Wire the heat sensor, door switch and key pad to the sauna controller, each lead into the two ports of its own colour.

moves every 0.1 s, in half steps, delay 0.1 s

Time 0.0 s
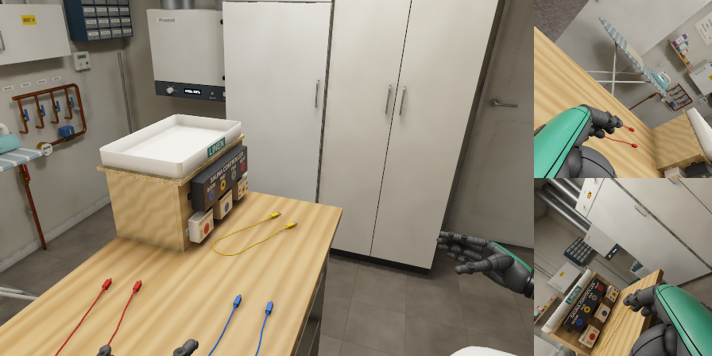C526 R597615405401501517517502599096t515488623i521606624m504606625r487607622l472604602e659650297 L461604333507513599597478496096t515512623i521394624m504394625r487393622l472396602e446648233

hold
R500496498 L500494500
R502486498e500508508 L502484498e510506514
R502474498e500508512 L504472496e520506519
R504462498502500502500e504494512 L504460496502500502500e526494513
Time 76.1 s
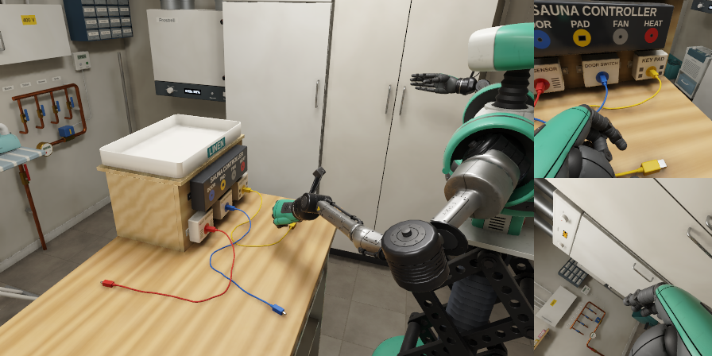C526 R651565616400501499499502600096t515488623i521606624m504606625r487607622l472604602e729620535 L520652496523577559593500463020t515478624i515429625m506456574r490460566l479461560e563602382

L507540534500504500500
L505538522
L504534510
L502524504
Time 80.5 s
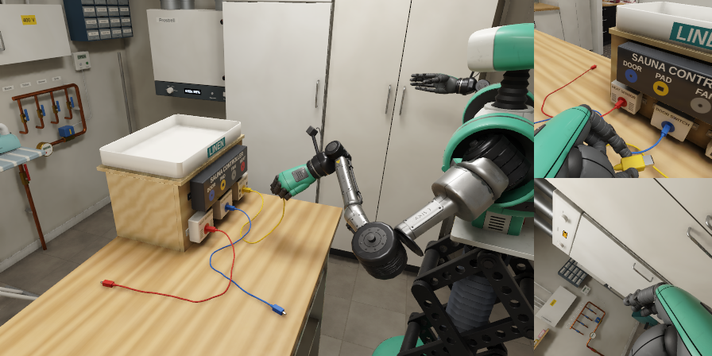C526 R651565616400501499499502600096t515488623i521606624m504606625r487607622l472604602e729620535 L507628499460577549578500563004t516468624i516444625m507455563r490457556l478458551e559617411

L460476497498452500500t504473489i505526487e488494574
L460478497500452500500e490490574
L458482499500454500500e490484572
L458492503500458500500t503476491i505523489
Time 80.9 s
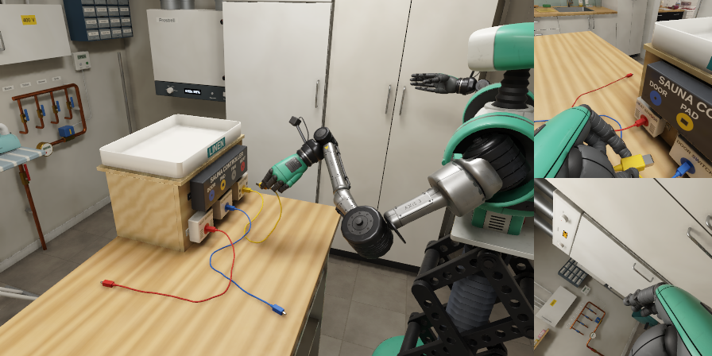C526 R651565616400501499499502600096t515488623i521606624m504606625r487607622l472604602e729620535 L498624497446578532551500586004t516468624i516444625m507455563r490457556l478458551e557615427

L458498507500466500500t502485495i503515494
L464506509500480500500t501488497i502512496
L474508509
L486506506
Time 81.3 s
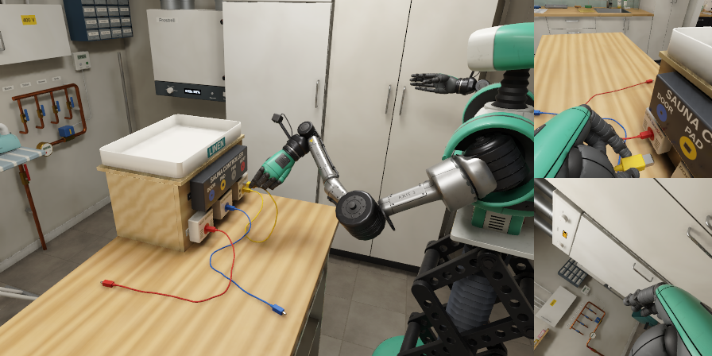C526 R651565616400501499499502600096t515488623i521606624m504606625r487607622l472604602e729620535 L491625498442578523536500593005t517469624i516443626m507455563r490457556l478458551e556612435

hold
hold
hold
L490502502498500500500
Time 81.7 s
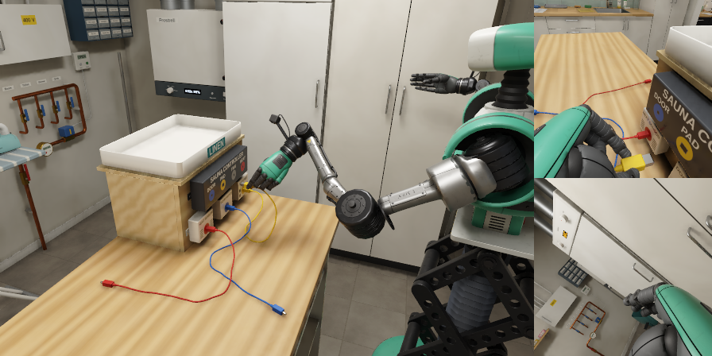C526 R651565616400501499499502600096t515488623i521606624m504606625r487607622l472604602e729620535 L489625499441578523536500593005t517469624i516443626m507455562r490457556l478458551e556612436

L478506505498498500500
L466508509498498500500
L460510511498496500500
L462506511t501486496i502514495
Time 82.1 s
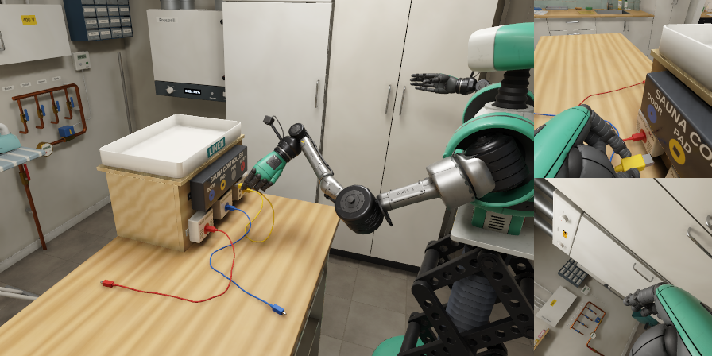C526 R651565616400501499499502600096t515488623i521606624m504606625r487607622l472604602e729620535 L484627500441578521535501594005t517469624i516443626m507455562r490457556l478458551e556611439

L470504511498498500500t501483494i503517493
L480500507t502480493i504519491
L488500506t501488496i502512495
hold
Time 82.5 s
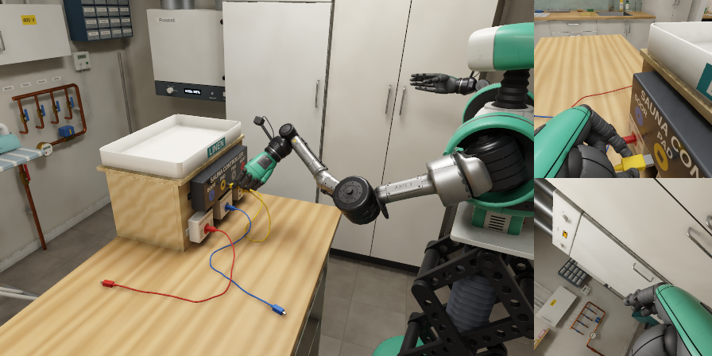C526 R651565616400501499499502600096t515488623i521606624m504606625r487607622l472604602e729620535 L478628502441579519533502594004t516469624i520444626m507455562r490457556l478458551e556607445

Li497513495
Li500512496
hold
hold
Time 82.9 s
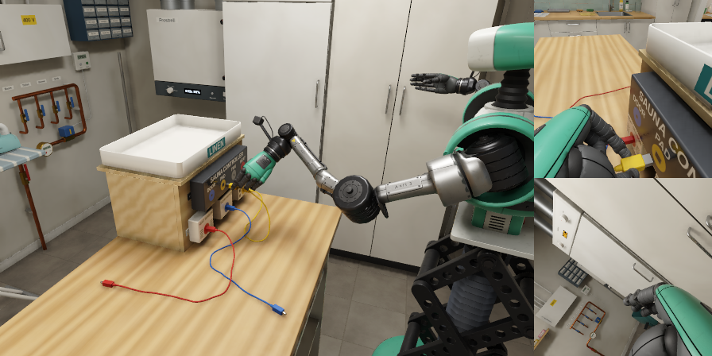C526 R651565616400501499499502600096t515488623i521606624m504606625r487607622l472604602e729620535 L478627502441578519533502594005t516469624i516443625m507455562r490457556l478458551e556607445

L494498500496500492500
L488498500494500486500
L490498502496500488500
L494500502
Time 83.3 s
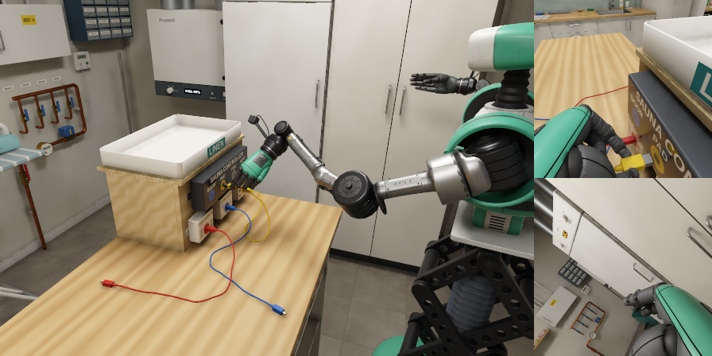C526 R651565616400501499499502600096t515488623i521606624m504606625r487607622l472604602e729620535 L476627502446582517533502594005t516469624i516443626m507455562r490457556l478458551e555605447

L496498502
L494498502
L494498502
L494500502
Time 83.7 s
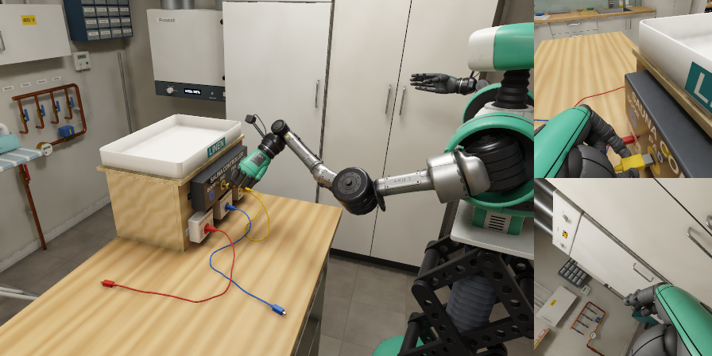C526 R651565616400501499499502600096t515488623i521606624m504606625r487607622l472604602e729620535 L475627502447583517533502594005t516469624i516443626m507455562r490457556l478458551e555603449

L494500504t502487496i503514494
L492500504t503484495i503517493
L490502504t503481494i504520492
L488502504t504478492i504521490
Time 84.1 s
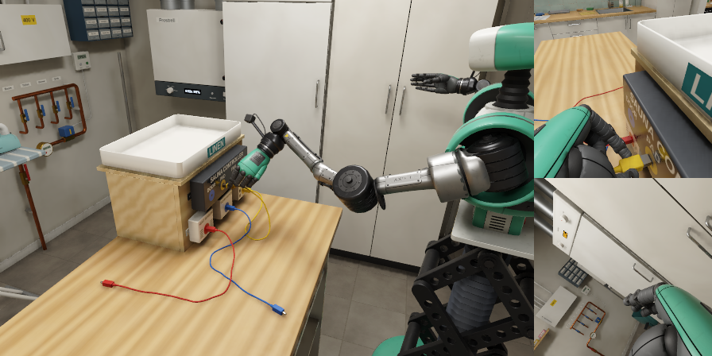C526 R651565616400501499499502600096t515488623i521606624m504606625r487607622l472604602e729620535 L474627503447583517533502594005t515469624i518444625m507455562r490457556l478458551e555602450

L488502504t505475491i503524488
L490502504t507473489i499526486
Lt509473489i504525487
Lt506475491i504522490
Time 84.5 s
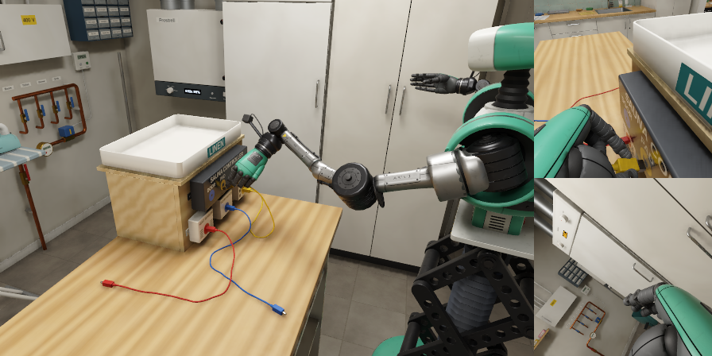C526 R651565616400501499499502600096t515488623i521606624m504606625r487607622l472604602e729620535 L473628504447583517533502594004t515469624i516444625m507455562r490457556l478458551e555601451

L498500500t502473490i505525488
Lt501472489i505527487
Lt502471489
hold
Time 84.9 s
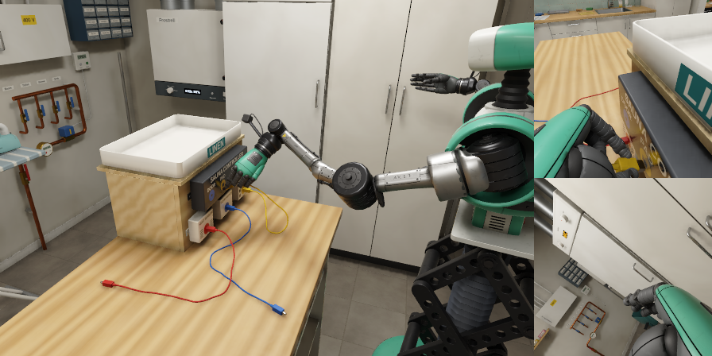C526 R651565616400501499499502600096t515488623i521606624m504606625r487607622l472604602e729620535 L473628504447583517533502594004t515468624i516444625m507455562r490457556l478458551e555601451

hold
hold
hold
hold
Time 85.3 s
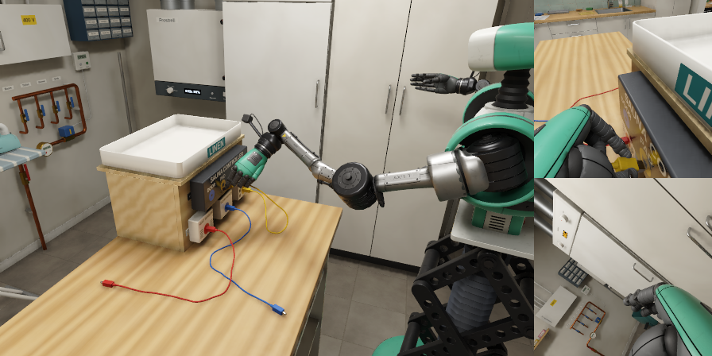C526 R651565616400501499499502600096t515488623i521606624m504606625r487607622l472604602e729620535 L473628504447583517533502594004t515468624i516443625m507455562r490457556l478458551e555601451

hold
hold
hold
L504500498
L508500494
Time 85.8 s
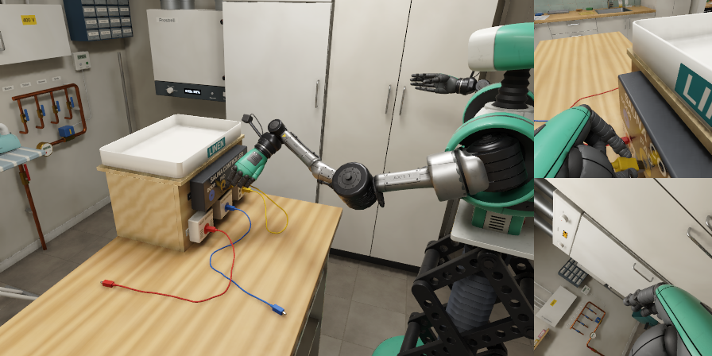C526 R651565616400501499499502600096t515488623i521606624m504606625r487607622l472604602e729620535 L473627504447583517533502594004t514468624i516443625m507455562r490457556l478458551e555601451

L510500494t503479493i504522491
L512498494t502486496i503515495
L510500494
L506500496e496500490
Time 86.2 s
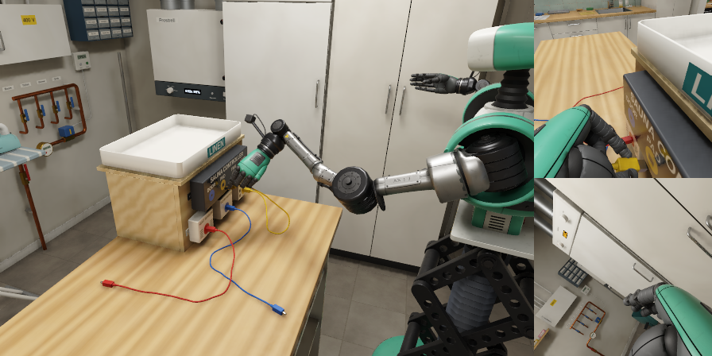C526 R651565616400501499499502600096t515488623i521606624m504606625r487607622l472604602e729620535 L475628502447583517533502594005t515469624i517443626m507455562r490457556l478458551e555604449

L504500498
hold
L500500500
hold
hold
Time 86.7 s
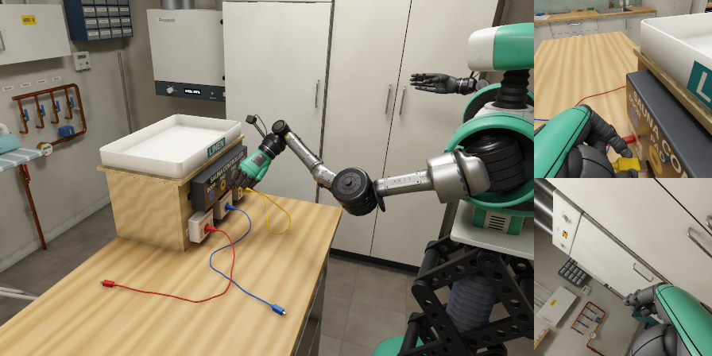C526 R651565616400501499499502600096t515488623i521606624m504606625r487607622l472604602e729620535 L476627502447583517533502594005t514469624i518443626m507455562r490457556l478458551e555603448

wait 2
L504500500506498512500
L506502500511496522500
L506504498513494526500
L506502500513492526500
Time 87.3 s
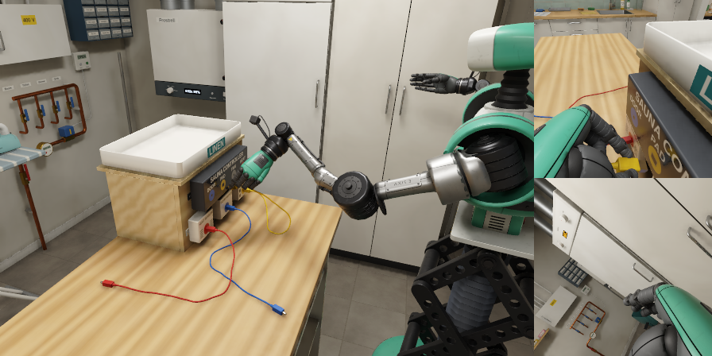C526 R651565616400501499499502600096t515488623i521606624m504606625r487607622l472604602e729620535 L476628502438576520531501595005t514469624i518443626m507455562r490457556l478458551e556607445

L506504500513492526500
L506504502513494528500
L506504502513494528500
L506504500513494524500t504485496i501514495
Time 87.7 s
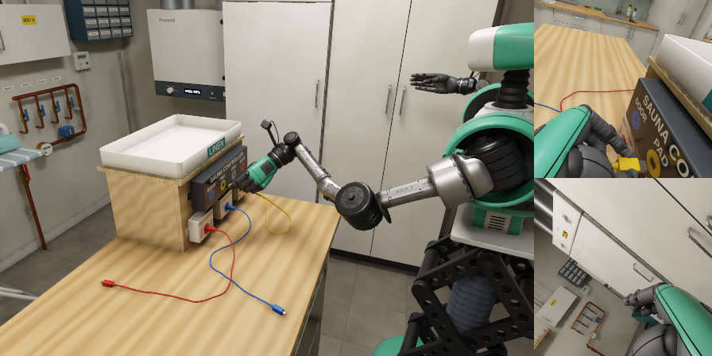C526 R651565616400501499499502600096t515488623i521606624m504606625r487607622l472604602e729620535 L476628503425562523527498596005t514469624i518443626m507455562r490457556l478458551e557611443

L504502500510496516500
hold
Lt502484495i502516494
Lt502481494i503519492
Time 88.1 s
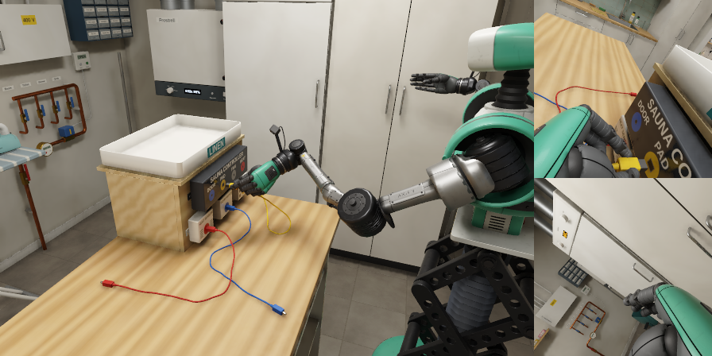C526 R651565616400501499499502600096t515488623i521606624m504606625r487607622l472604602e729620535 L477628503417550524525495597005t516469625i517443626m507455562r490457556l478458551e559614441

Lt502477492i504523490
L494500498500508500500t502475490i504526488
L490500496500514500500t502472488i504528486
L490500496t503471488i506529486e493496480
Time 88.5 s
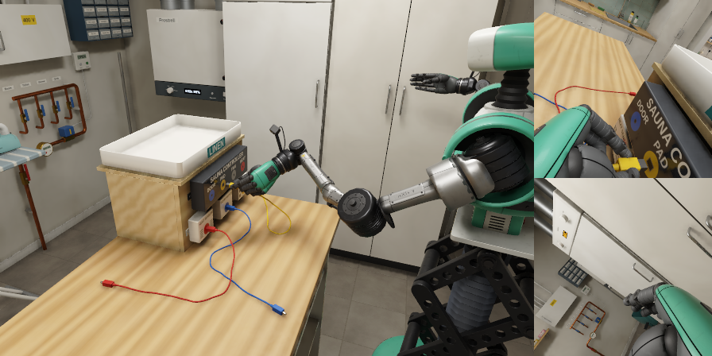C526 R651565616400501499499502600096t515488623i521606624m504606625r487607622l472604602e729620535 L476628503418550527528495596004t516468624i516444626m507455562r490457556l478458551e558614439

hold
L494500500
L494500502
L494498504
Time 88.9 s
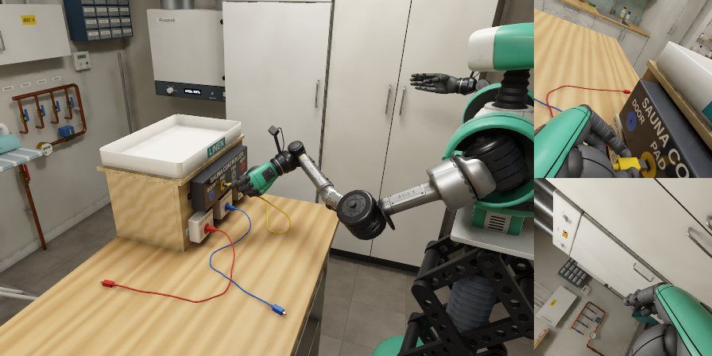C526 R651565616400501499499502600096t515488623i521606624m504606625r487607622l472604602e729620535 L475628503419550529531495595004t516468624i516443626m507455562r490457556l478458551e557613439

L494498502
L494500502t502471488i506529485
L494500502t500479492i504522490
L494500504t500482494i503519492
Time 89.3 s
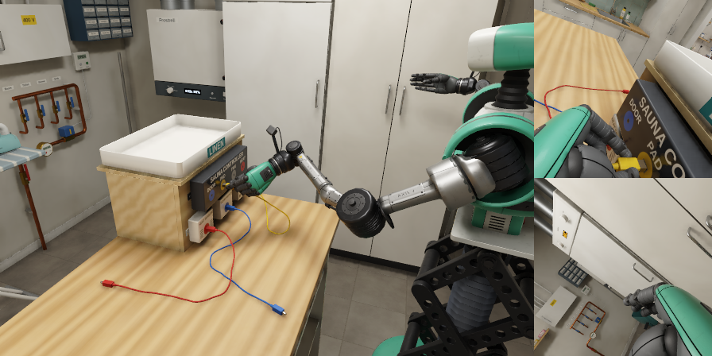C526 R651565616400501499499502600096t515488623i521606624m504606625r487607622l472604602e729620535 L474628503419550529531495595004t516468624i516443626m507455562r490457556l478458551e557613439

L492500504t502479493i504522491
L492500504t504475491i505525489
L492502506t504473490i505527487
Lt505470488i506530485
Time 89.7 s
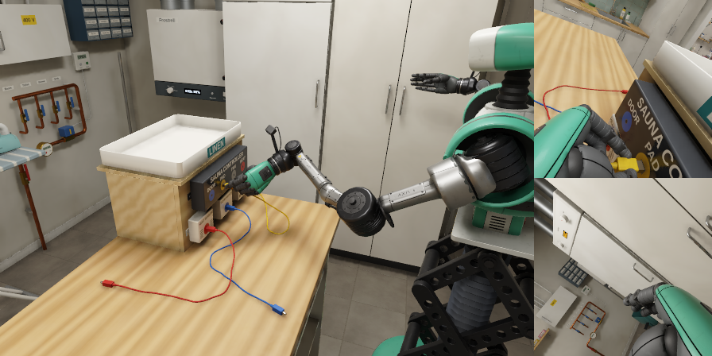C526 R651565616400501499499502600096t515488623i521606624m504606625r487607622l472604602e729620535 L473628503418550529530495595004t513468624i516443626m507455562r490457556l478458551e557612440

Lt505471488
hold
hold
L490504508
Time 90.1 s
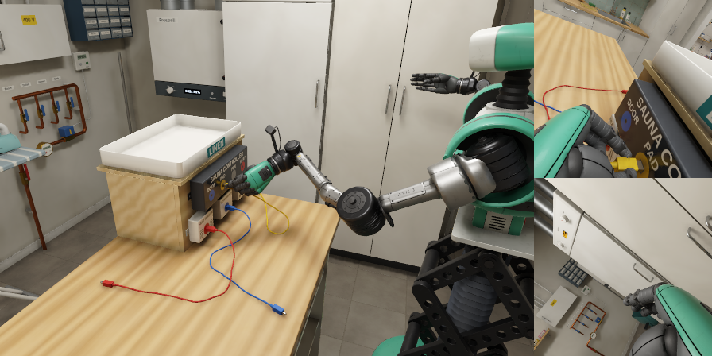C526 R651565616400501499499502600096t515488623i521606624m504606625r487607622l472604602e729620535 L473628504418550529530495595003t513467624i516443626m507455562r490457556l478458551e557612440

L488506510
L488504510
L488504512500502500500
hold
